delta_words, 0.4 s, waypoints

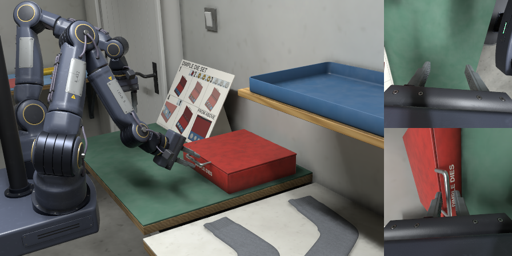R -34 592 1421, 73 57 39, -50 82 -27, 24. L -269 481 1636, 0 100 0, -88 0 -47, 70. Base. Camera 1514, -2 32 95, 100 6 0

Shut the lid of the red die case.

R left 11 up 8 near 5 tipaway 0 L right 0 B500500500
